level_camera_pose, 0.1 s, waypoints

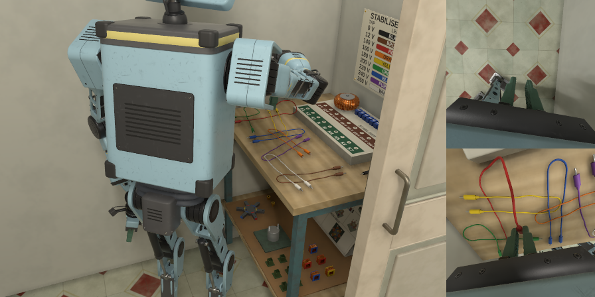R 198 772 1628, -14 99 -5, 33 -1 -94, 11. L -409 1208 1302, -25 97 -7, -14 4 99, 20. Base. Camera 1682, -1 52 86, 100 2 0
R550693657486599495533499406011 L398802576475597493486504599020 B500500500

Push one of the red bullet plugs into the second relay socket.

R573685659531595510533499406000 L398802576474596493485503599020
